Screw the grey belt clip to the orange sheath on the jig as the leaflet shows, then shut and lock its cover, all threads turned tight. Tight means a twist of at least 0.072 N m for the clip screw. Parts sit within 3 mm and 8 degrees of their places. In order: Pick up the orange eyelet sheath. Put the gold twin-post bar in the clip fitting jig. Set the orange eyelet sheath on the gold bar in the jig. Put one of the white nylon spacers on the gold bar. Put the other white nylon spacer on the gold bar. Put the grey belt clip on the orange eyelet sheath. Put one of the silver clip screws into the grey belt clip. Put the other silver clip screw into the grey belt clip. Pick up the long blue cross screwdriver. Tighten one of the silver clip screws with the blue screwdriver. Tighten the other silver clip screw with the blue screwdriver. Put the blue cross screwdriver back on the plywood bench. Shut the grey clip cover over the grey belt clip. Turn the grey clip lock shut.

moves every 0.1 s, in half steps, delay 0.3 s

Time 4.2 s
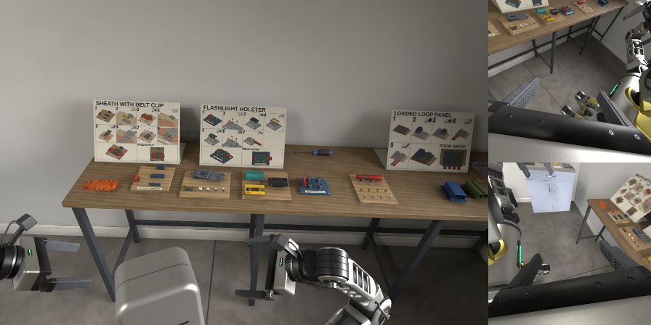C538 R508661353420551531516468594110e592691349 L416658350564564542560493420110e354678288

hold
B502500502
B505500509
B511500518
B517500527
B523501535
B528501543
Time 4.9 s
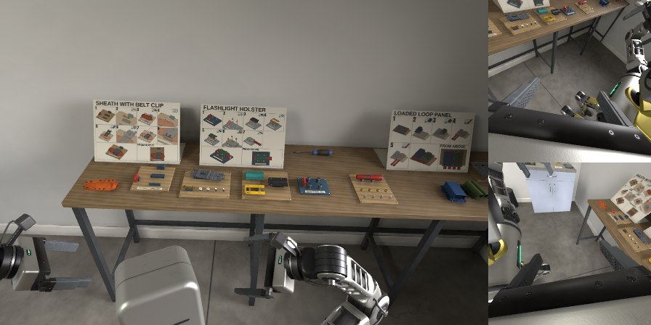C538 R507661355419551530514468594110e591691351 L415658351563564543561493421110e354678288

R498500501 B532502551
L498500501 B537502558
R498500501 L497500499 B541502564
B544503570
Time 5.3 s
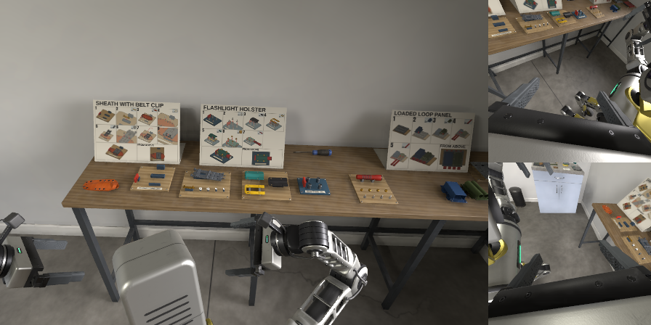C538 R499660368417551521504468595110e584691371 L408658353558564550570493428110e354678284

B546503575
B549504578
B551504581
B553504583
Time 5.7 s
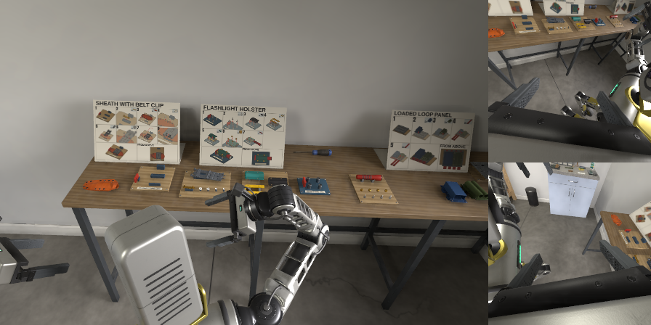C538 R481661388414551504485468594110e565691406 L395658356547564561582493443110e355678278

B553504584
B553504583
B552504582
B551504581
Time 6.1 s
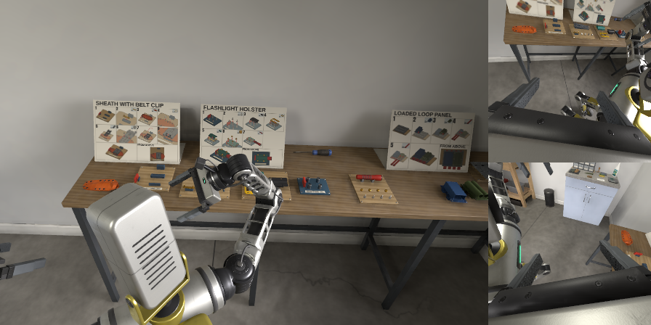C538 R450661409416551480460468586110e522691453 L376658355529564571594493468110e360678269

B549504578
B546503574
B543503569
L502500499 B540502563
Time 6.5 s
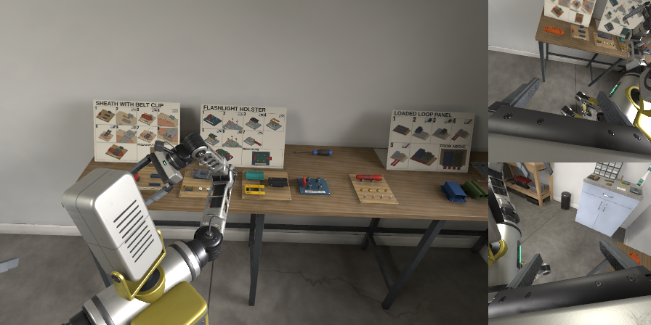C538 R419661421424551461441469574110e479691480 L360658350511564576599493491110e365678263

B536502557
B531501550
B526501542
B521501534
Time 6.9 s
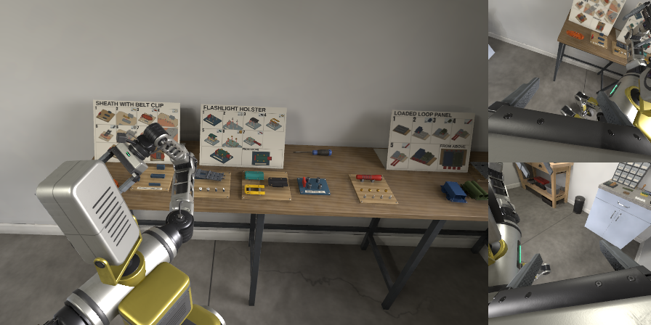C538 R393661424432551447428469562110e440691494 L349658344497564577599493510110e370678259

L501500502 B516500525
B511500517
R503500501 L501500502
B502500499
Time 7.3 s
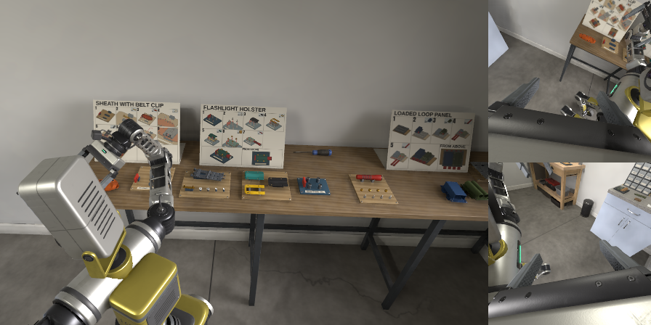C538 R380661424438551441422469554110e422691498 L344658339489564576598493520110e373678257

B501500490
B503500481
B504500472
R501500502 B506500464
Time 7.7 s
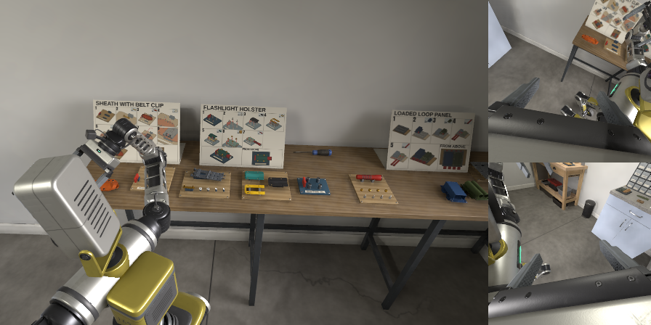C538 R378660424439551440421468553110e416691499 L342658339488564576597493521110e374678257

L499500503 B507500456
B509499449
B510499442
B510499436
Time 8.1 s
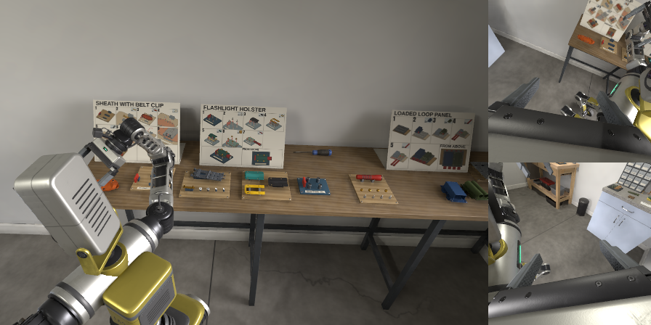C538 R381661429434551446426468560110e424691500 L338659347495564577599493513110e364678262

B511500430
B512499426
B512499422
L501500502 B512499419
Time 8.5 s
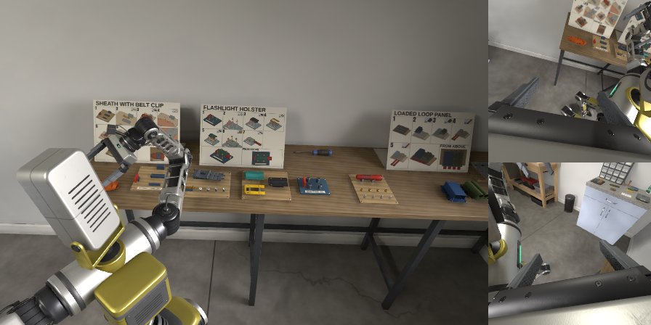C538 R390661439424551460440468574110e448691499 L331659368511564576599493492110e337678280

R502500499 B513499417
B514499416
B513499416
B513499417
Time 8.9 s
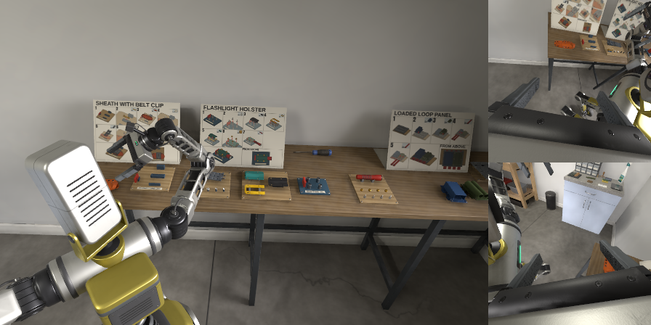C538 R402661448417551480459468586110e473691492 L328659393528564572595493469110e313678306

B513499418
B513499420
B512499424
B511499429
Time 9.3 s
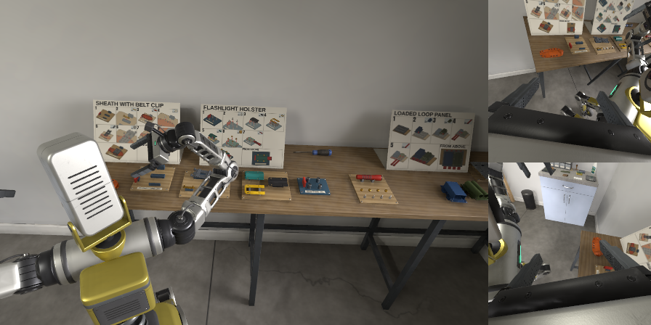C538 R416661454414551501482468593110e496691479 L332659419545564562584493447110e295678338

B510499433
B509500439
B508500446
B508500453
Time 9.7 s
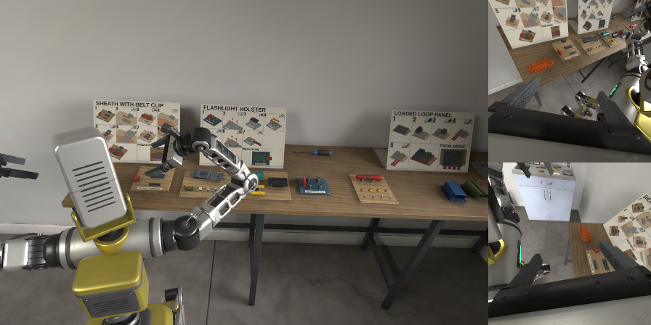C538 R430661456416551519502468595110e514691464 L340659440557564551571493430110e287678369

B507500460
B505500468
B503500477
L498498496 B502500486
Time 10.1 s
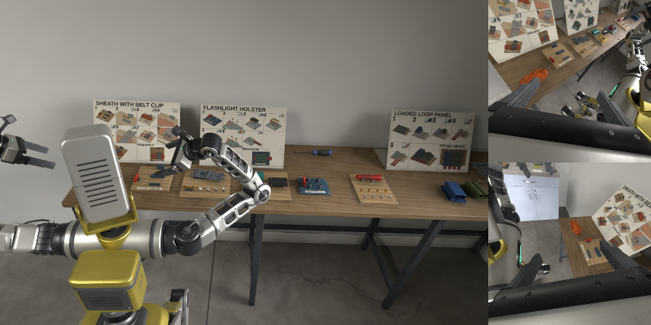C538 R439661456420551531516468594110e523691451 L347659453564564542560493420110e285678390

R498500501
L497500499
hold
hold
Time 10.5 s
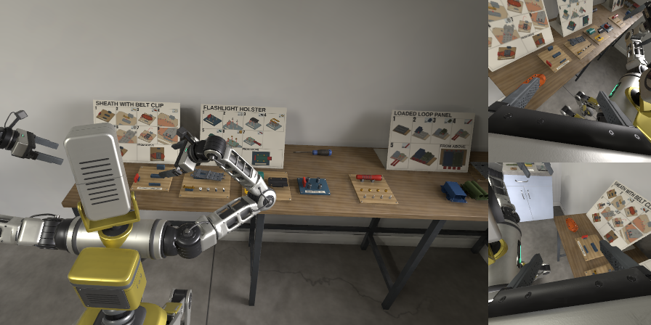C538 R442661455422551535520468593110e526691447 L350658456566564539556493417110e285678397

hold
R500496500 L500496500
R500488500e500488500 L500488500e500488500
R500476500e502474499 L500474500e498476501
R500462500e502462499 L500462500e498462501
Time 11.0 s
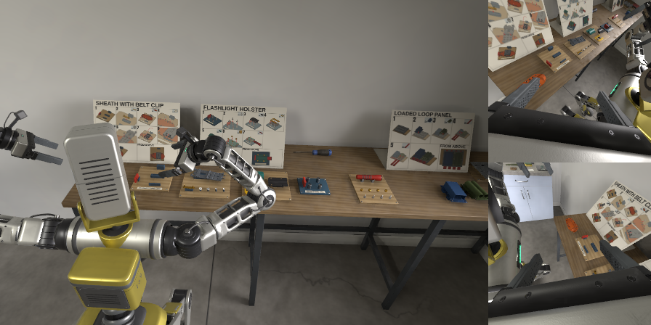C538 R442661455421551535520468593110e526691447 L350658456566564539556493418110e285678397

R500452500e498452501 L500452500e502452499
R500446500e495448504 L500446500e505446496
R500448500e497450503 L500448500e505448496
R500454500e498456501 L500454500e502454499
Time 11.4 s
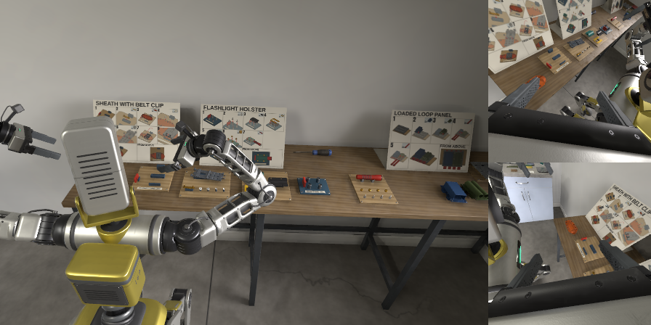C538 R442654455421551535520468593110e525686447 L350652456566564539556493418110e285673397

R500462500e500462500 L500462500e498462501
R500458500e500458500 L500460500e500460500
R500460500e502460499 L500460500e500460500
R500462500e502460499 L500460500e498462501
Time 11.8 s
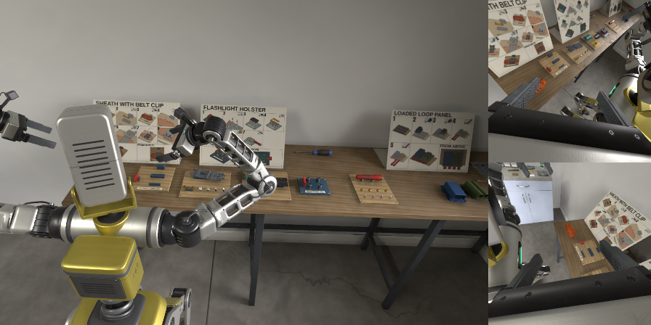C538 R442643455421551534520468593110e525673448 L350640456566564539556493418110e286660396

R500458500e500458500 L500458500e500458500
R500458500e500458500 L500458500e500460500
R500460500e500460500 L500460500e500460500
R500462500e502460499 L500462500e498462501
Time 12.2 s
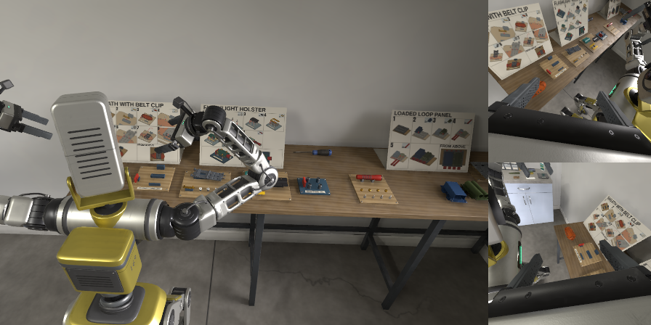C538 R442635455421551535520468593110e525667448 L350633456566564539556493418110e286653396

R500466500e503464497 L500466500e497466503
R500474500e505472496 L500474500e495476504
L500486500e497486503
R500496500
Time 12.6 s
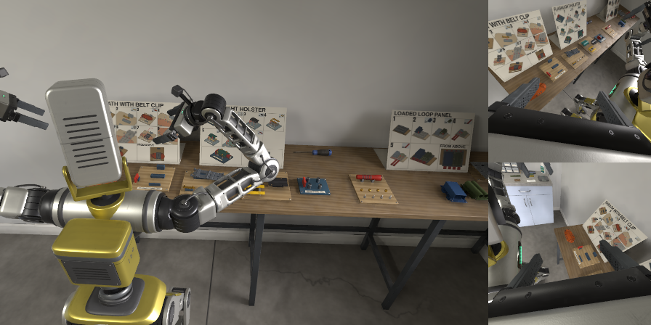C538 R442625455421551535520468593110e525656447 L350623456566564539556493418110e285643397

hold
L500500500
hold
hold
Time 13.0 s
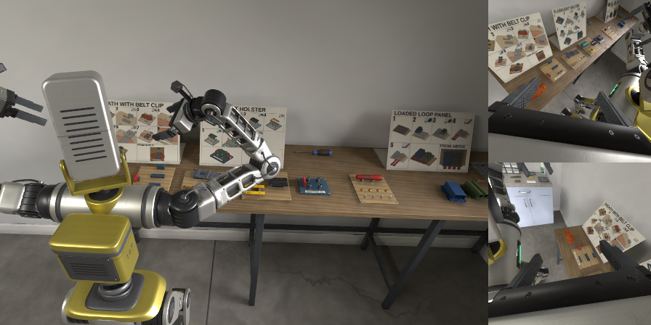C538 R442624455421551535520468593110e526654447 L350622456566564539556493418110e285641397

R500506506498504501500 L503508501
R500518515496508500494 L506520500501502502497
R498536533490516497500 L513544501499504503500
R499554550486524497494 L520568502498504505494
R499578567481536495500 L524596505497508510500
R502598579476544495492 L529618508499512513491
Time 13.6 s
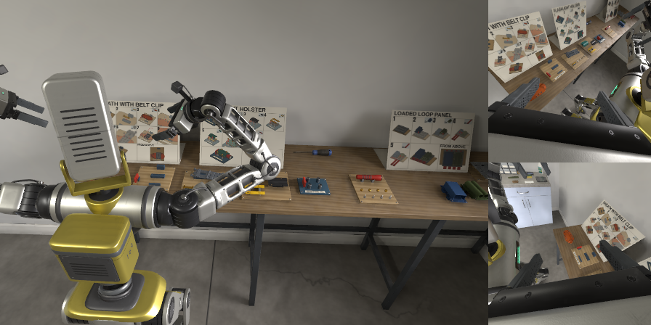C538 R442627457423552537524470593104e526656446 L351625456566564539555494417110e284645399

R506610584474550493500 L526630517498516516500
R510616582472554494492 L524634527495518519497
R510606567475548493500 L517616530495518519500
R510588550481540495500 L510592530497516519500
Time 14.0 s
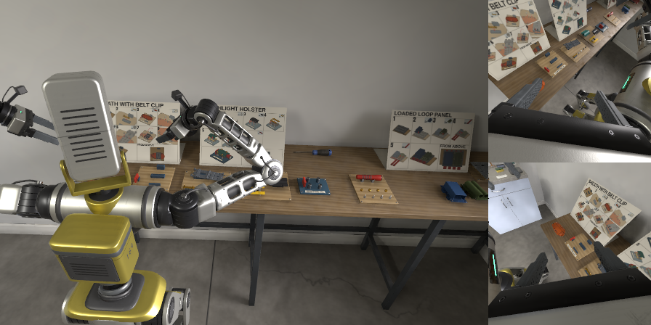C538 R442644472437561547548483586090e528661444 L356647458563570534550496414101e280662412

R508578540481536497500 L506576532498514516500e495438457
R508572536481534497492 L504570535498512516497e501378433
R508566531483530496500 L500566537498512516500e513364454
R509564527485528495500 L501562540497514514500e529374497
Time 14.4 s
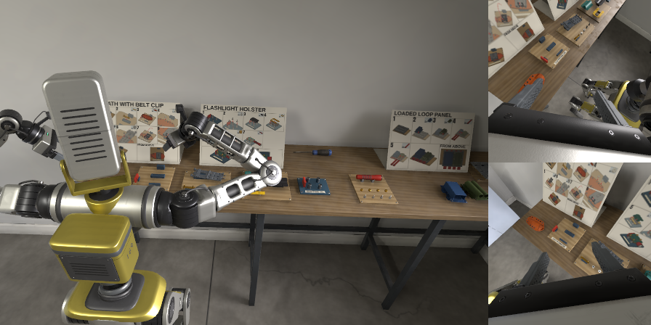C538 R443663484454571553571493570082e527665446 L360668464558578525540499408098e281669417

R508564525485528495496 L502560542499514513500e535394522
R507560523485528495500 L498566553498514516500e549396551
R506558519486528497500 L495576567498516520500e562400583
R505560517486528497494 L493584578497520525496e567430611
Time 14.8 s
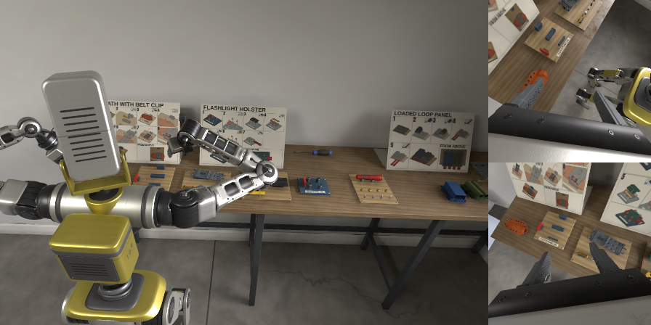C538 R445680492470580552586499550070e524669450 L360684472550585516529501404095e285638411

R505568517483532496500 L489588589498524527500e566466626
R504576516481536495494 L486586592497526525500e566494626
R504582516479540496500 L488574583498522522500e554514606
R503576512479538496500 L492556566499516518500e536530578
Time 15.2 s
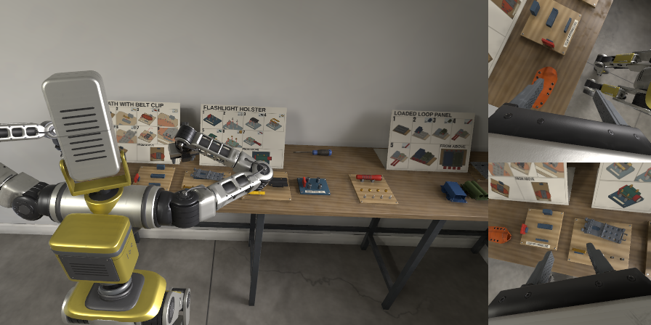C538 R446691496481585549594501534064e521672453 L359699484539592509518501402091e295625425

R500554506485528495500 L495534545500510511500
R501532502492516497500 L496520528500506506500
hold
R500502500498502501500 L502502504
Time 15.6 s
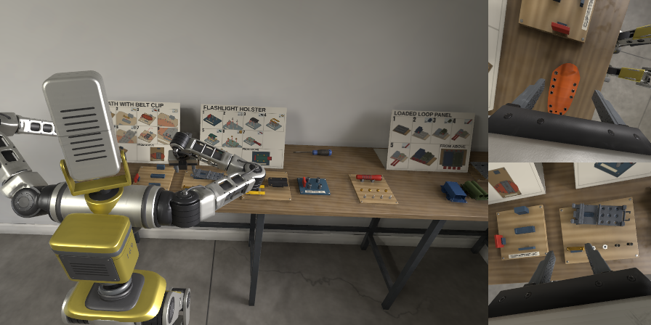C538 R447708499497592538600501506058e515678458 L356715500524597500502500400091e306627448

hold
R500500500
L500498500
L496496500
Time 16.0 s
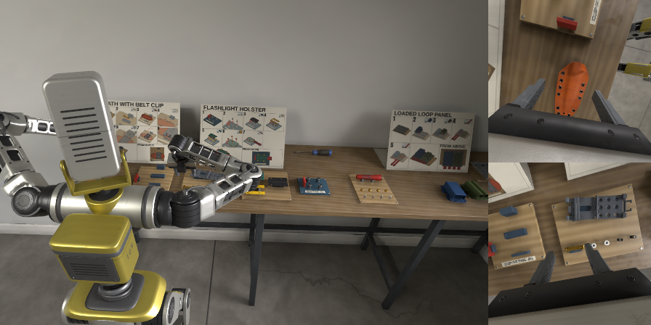C538 R447712499501594534600500499058e513679460 L356718503522598500499500400091e308629452

L486494497500498500500
L474492495499496503500
L464486491499492503500
L454482488498490501500
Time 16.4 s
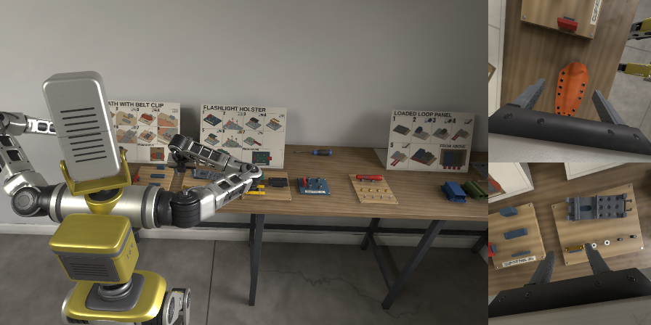C538 R447712499500594534600500499058e513679460 L355717504522598500499500400091e308629451

L446480483497488499500
L439480477496486500500e457512453
L436480470495486498500
L437484463494486496500
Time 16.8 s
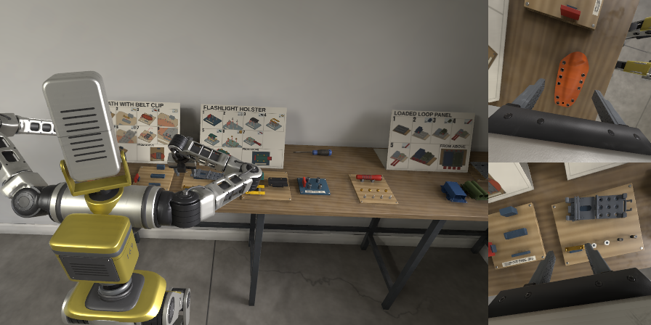C538 R447712499500594534600500499058e513679460 L347714501521598500505499400091e302628444

L441488457493484494500
L446492453491486493500e457540436
L453498452492486490500e457554437
L460504456491488489500e461562442
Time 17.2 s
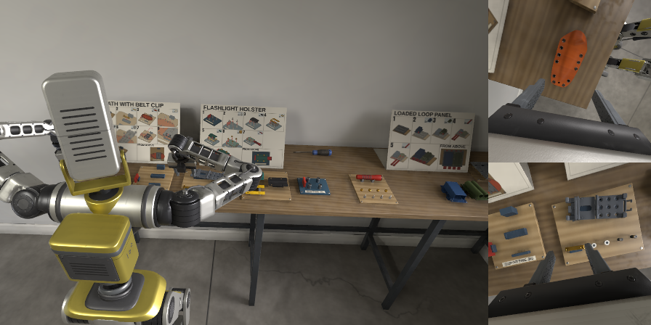C538 R447712499500594534600500499058e513679459 L335710496523597500515496401091e294632434

L469510461493490488500
L478518468494492490500
L487522477496492491500e482572471
L495524487499492492500e487572477
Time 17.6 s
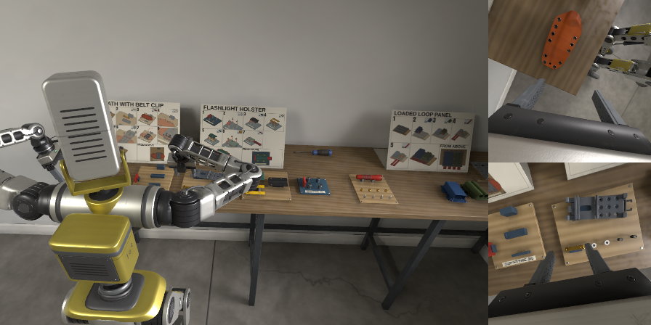C538 R447712499500594534600500499058e513679459 L325710486530595497524489404091e285643421

L503526497500496494500e491572489
L512528504500498494500e498572505
L522528511498500496500e500570515
L530526516499504498500
